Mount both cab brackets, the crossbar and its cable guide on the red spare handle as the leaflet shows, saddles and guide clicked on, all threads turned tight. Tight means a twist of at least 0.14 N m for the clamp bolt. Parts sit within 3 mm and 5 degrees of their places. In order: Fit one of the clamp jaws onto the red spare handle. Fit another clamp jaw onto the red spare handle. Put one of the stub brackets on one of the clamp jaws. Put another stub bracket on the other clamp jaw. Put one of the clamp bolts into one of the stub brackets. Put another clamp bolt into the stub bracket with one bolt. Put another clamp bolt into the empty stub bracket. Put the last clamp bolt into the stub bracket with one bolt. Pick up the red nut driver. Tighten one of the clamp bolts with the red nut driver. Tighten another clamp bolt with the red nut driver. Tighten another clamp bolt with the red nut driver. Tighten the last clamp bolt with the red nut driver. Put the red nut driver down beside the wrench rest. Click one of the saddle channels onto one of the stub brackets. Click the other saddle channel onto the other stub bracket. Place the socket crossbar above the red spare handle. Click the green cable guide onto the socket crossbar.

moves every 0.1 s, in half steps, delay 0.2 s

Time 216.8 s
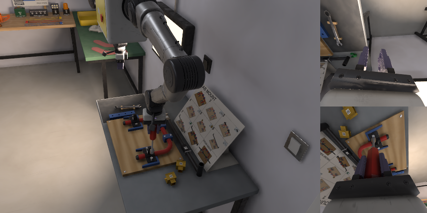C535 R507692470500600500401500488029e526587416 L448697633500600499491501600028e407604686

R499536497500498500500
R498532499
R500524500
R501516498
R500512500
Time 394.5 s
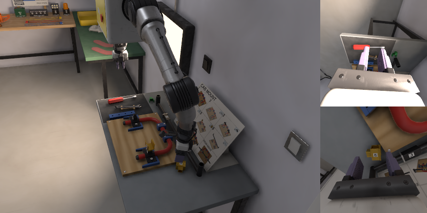C535 R543727465497600500512501599060e527611425 L448697633501600501597499526026e422603693

hold
hold
hold
R500508500
R501516498
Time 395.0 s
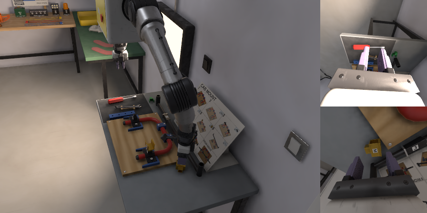C535 R543727464500600500513500599060e526611425 L448697633501600501597499526026e422603693

R501526498501500498500
R499534497
R496538499
R498540499500498500500
R501534498
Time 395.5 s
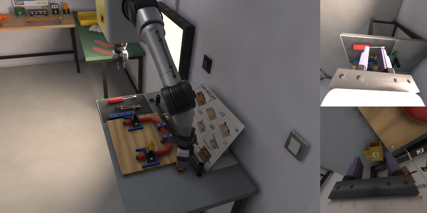C535 R543735464500600500513500599060e525617429 L448697633501600501597499526026e422603693

R501526498
R500518500
R500510500
R502504501
hold
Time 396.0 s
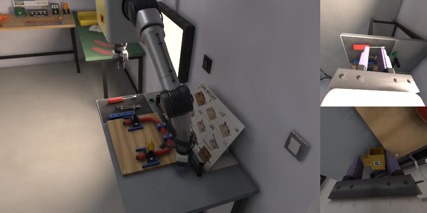C535 R543741464500600500512500599060e525622432 L448697633501600501597499526026e422603693

hold
R500500500500500500460
R500500500500500500460
R500500500500500500460
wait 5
R500500500500500500460
R500500500500500500490
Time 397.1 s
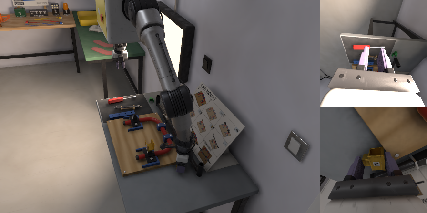C535 R543741464500600500512500599050e525622432 L448697633501600501597499526026e422603693

R500500500500500500490
R500500500500500500490
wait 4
R500494500
R500486500
R499476497
R498470493
R498474489
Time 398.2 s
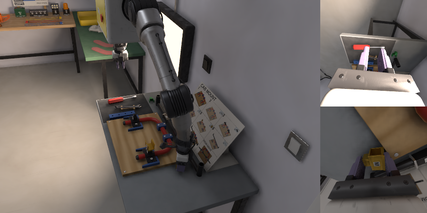C535 R543739464500600500512500599050e525620430 L448697633501600501597499526026e422603693

R497482484500502500500
R497494484
R497502486
hold
R499500496
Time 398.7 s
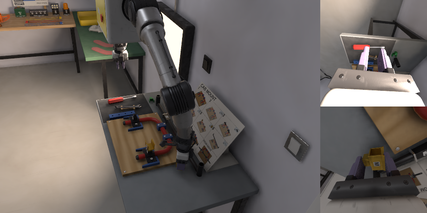C535 R543735460500600500513500599050e525616428 L448697633501600501597499526026e422603693

hold
hold
hold
R500504500
R500510500
R499516502
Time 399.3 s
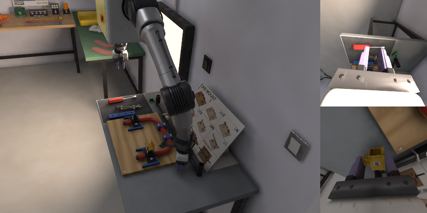C535 R542735460500600500513500599050e525616428 L448697633501600501597499526026e422603693

R501520503
R501520503
R500518500
R498512499
R498506499
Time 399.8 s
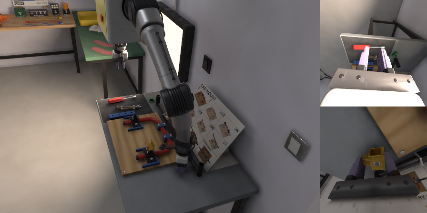C535 R543740460500600500513500599050e525620430 L448697633501600501597499526026e422603693

R501502498
hold
hold
R500500500500502500510
hold
hold
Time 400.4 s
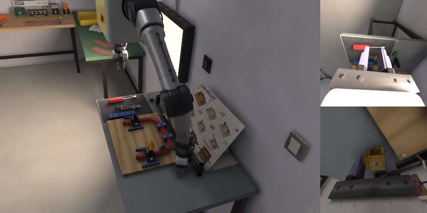C535 R542741460500600500514500599050e525621431 L448697633501600501597499526026e422603693

hold
hold
hold
R500494500
R500484500
R501472498497504501500
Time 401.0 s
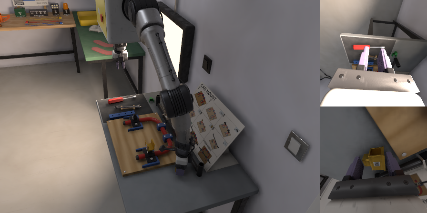C535 R542741460500600500514500599060e525620431 L448697633501600501597499526026e422603693

R500464500494510500500
R501464504487526500500
R502470507480544501500
R502482511471564498500
R502492513464578493500
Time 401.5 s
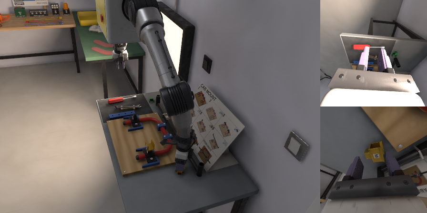C535 R543732460499600491533509594060e524616427 L448697633501600501597499526026e422603693

R501498515461584486500
R502500513458584480500
R502502513458580474500
R502502513458578470500
R502504513459570468500
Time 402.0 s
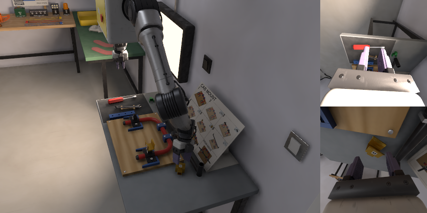C535 R543731464494589456592522532060e520628435 L448697633501600501597499526026e422603693

R502506511463560467500
R501506509472542473500
R501506504481526482500
R501502503491514490500
hold
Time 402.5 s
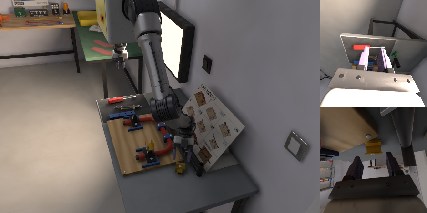C535 R543733467491577437599501487060e517639446 L448697633501600501597499526026e422603693

hold
hold
hold
R499506496
R499512491
R497518484
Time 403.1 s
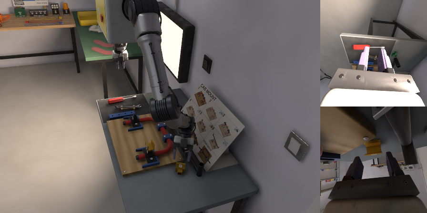C535 R543733466491577437599500486060e517640446 L448697633501600501597499526026e422603693

R496522482
R496526477
R496526477
R497522480
R497518484
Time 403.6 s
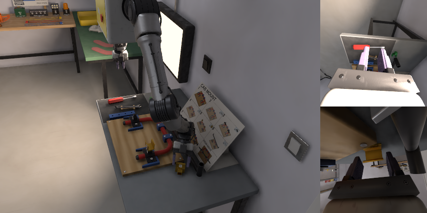C535 R542740460491577437599501486060e516641448 L448697633501600501597499526026e422603693

R499514491
R499508496498500499500
R501504498
hold
hold
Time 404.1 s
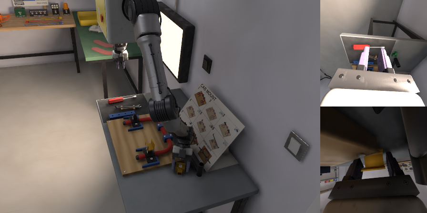C535 R542742459491577436599500486060e515642449 L448697633501600501597499526026e422603693

R500498500500500500460
R500500500500500500460
R500500500500500500460
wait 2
R500500500500500500460
R500500500500500500460
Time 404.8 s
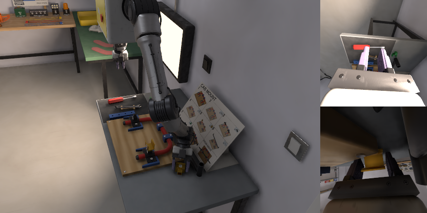C535 R542742459491577436599500486046e515642449 L448697633501600501597499526026e422603693

R500500500500500500490
R500500500500500500490
R500500500500500500490
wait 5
R498492499
R497484503501498503500e507488488
R488470515504492512500
R478456530505486521500
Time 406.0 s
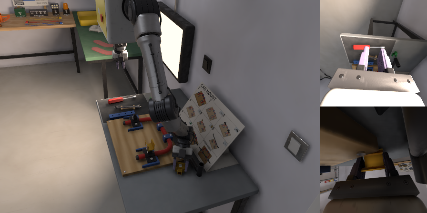C535 R541740459491577437599502488046e516641448 L448697633501600501597499526026e422602693

R462450552509476533500
R449450569516468544500
R440454582521462552500
R433460590524458556500
R428468597528454557500
